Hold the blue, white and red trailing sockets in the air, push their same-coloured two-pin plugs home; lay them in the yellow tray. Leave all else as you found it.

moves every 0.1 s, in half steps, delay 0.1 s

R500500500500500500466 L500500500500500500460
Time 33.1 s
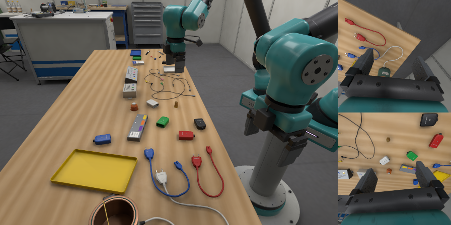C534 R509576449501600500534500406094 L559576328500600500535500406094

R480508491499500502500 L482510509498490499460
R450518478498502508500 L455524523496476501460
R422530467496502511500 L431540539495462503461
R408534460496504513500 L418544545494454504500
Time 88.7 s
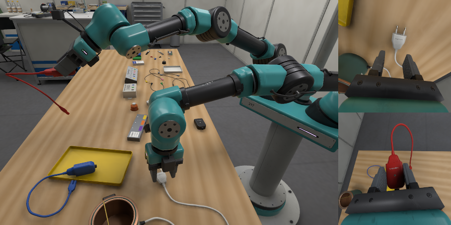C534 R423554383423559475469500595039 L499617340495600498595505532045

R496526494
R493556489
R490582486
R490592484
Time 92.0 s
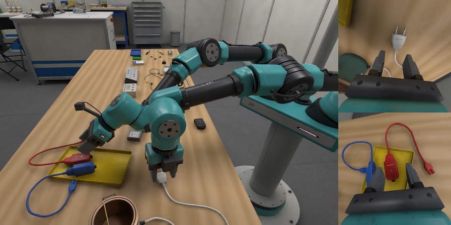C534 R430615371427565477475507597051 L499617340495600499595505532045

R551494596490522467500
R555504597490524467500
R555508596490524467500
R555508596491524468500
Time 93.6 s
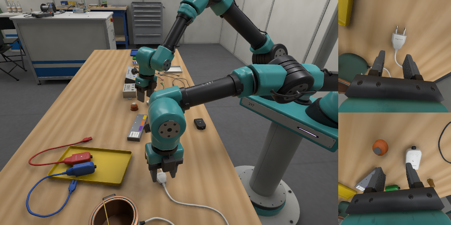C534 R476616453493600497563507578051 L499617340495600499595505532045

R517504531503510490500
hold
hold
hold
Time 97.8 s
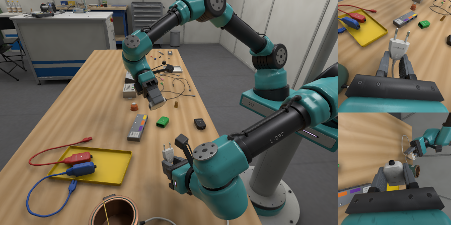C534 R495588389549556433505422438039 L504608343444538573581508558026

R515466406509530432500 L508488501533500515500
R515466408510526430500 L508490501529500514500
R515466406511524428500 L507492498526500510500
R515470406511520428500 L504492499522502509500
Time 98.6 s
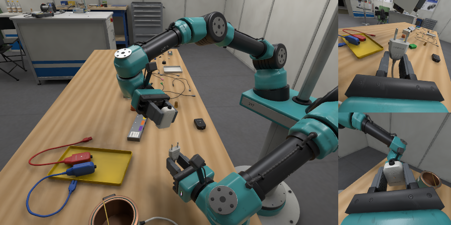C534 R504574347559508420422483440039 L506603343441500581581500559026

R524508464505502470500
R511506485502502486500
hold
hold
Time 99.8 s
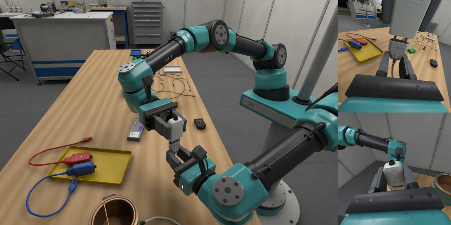C534 R508575341559500419419500441039 L506596343439499579579499561026

L500486500
L500488500
hold
hold
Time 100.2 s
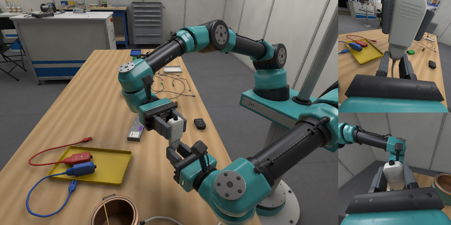C534 R508575341559500419419500441039 L506593343439499579579498561026

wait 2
L500490500
L500482500
L500478500
L500478500
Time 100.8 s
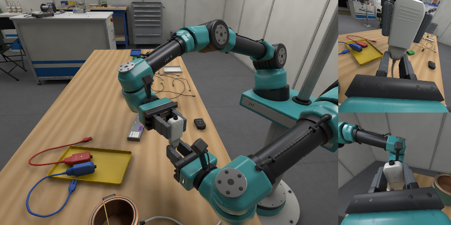C534 R508575341559500419419500441039 L506591343439499579579498561026

R500504500 L500478500
L500478500
L499480502
L499482502
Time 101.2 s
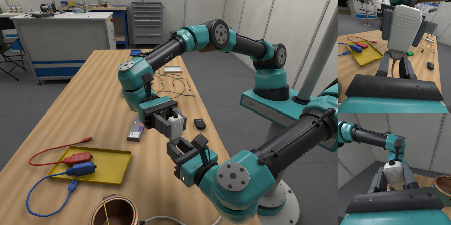C534 R508573341559499419419500441039 L506589343439500579579498561026

hold
hold
L500500500
L500508500
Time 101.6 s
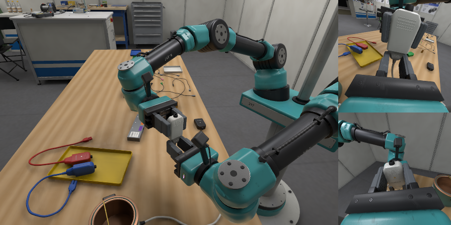C534 R508573341559499419419500441039 L506588343439500579579498561026

L500514500
L500514500
hold
hold
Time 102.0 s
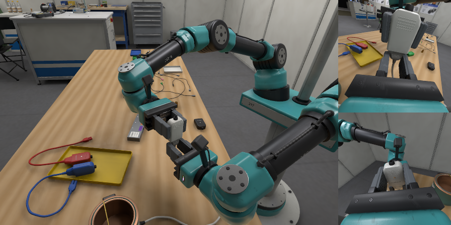C534 R508575341559500419419500441039 L506590343439498579579499561026

L500502500
L500500500
hold
hold
R500500500500498500520
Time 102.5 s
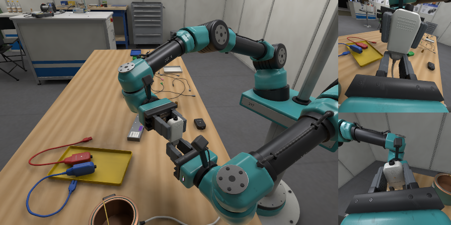C534 R508575341559500419419500441039 L506589343439499579579499561026

hold
L500500500
hold
R496500505502502501500
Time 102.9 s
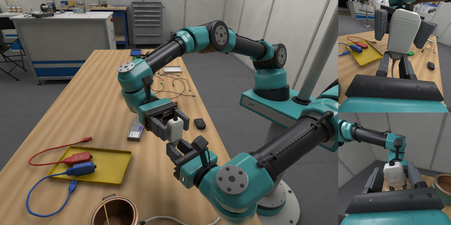C534 R508575341559500419419500441059 L506590343439499579579499561026

R481502527508502509500
R463506551515504519500 L499500502499498497500
R454512571524504531500 L499508508493498489500
R455518580531504540500 L498516514483498480500
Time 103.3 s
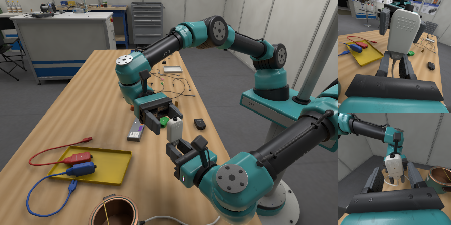C534 R503576348557512419418496443059 L506590343438501579579498562026

R465526581536504543500 L497526522474498469500
R473532577538504546500 L496534526467496460500
R477532579540502546500 L497536530462494454500
R477532579542500545500 L497538528461492452500
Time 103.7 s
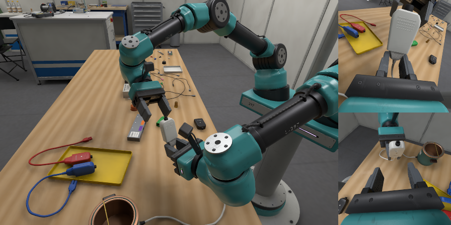C534 R495582366544550425420484442059 L505596348441532574576491564026

R476532581542498545500 L497536528458490453500
R476532581542496545500 L497538528458490453500
R476530582545496544500 L499536529458488453500
R476530582547496544500 L500536527458486455500
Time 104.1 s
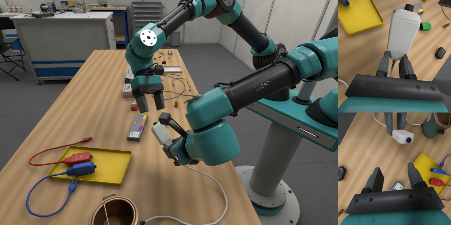C534 R489589384523582447428478435059 L505605354455570555566485573026

R476530582547494543500 L500532525457484459500
R476528581548494541500 L500534525455484458500
R476526581548494539500 L499540523456484461500
R477526583549494537500 L501550521457484463500
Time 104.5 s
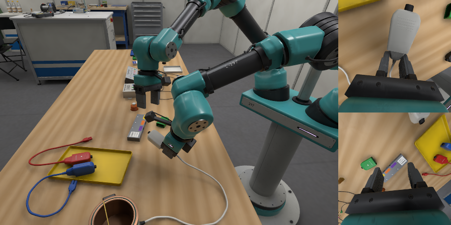C534 R483596405493598484439483423059 L504613360480596520552493585026

R476524581548494534500 L502562513465488472500
R479520573545494531500 L502566507475492479500
R483518560538494525500 L504558501485494487500
R487514548532496519500 L502542501490496493500
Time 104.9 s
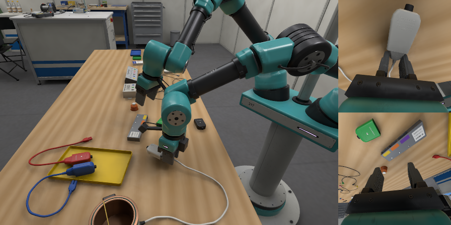C534 R478600421470594515445496416059 L505626362496600499545502589026

R493508527518498510500 L501522498
R497504510505500504500
hold
hold
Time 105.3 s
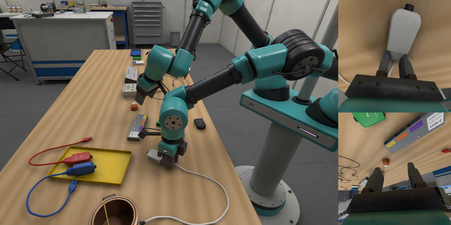C534 R477601425466591522446500416059 L505629362497600497545504589026

L502500501500500500522
hold
hold
hold
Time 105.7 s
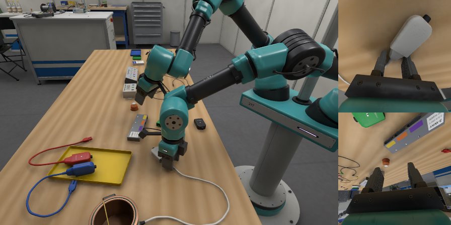C534 R477601424466591522446500416059 L505629362497600497545504589043

hold
hold
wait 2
L500496500
L500476500
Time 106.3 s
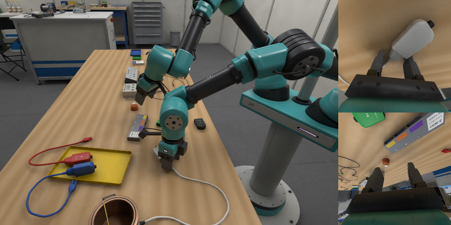C534 R477601424466591522446500416059 L505628362497600497545504589048

L501450498
L509424492
R502500494 L523410482
R509506471502498501500 L549422465
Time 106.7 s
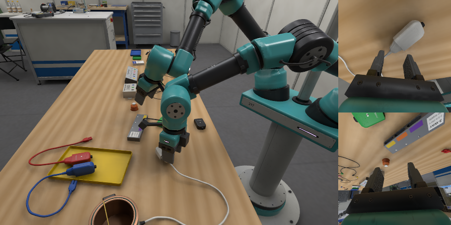C534 R477601424466591522446500416059 L507616361497600497545504589048

R515514442 L573444450
R520520418500496500500 L585458439
R524524407 L590464436
R522524404500496500500 L587468438
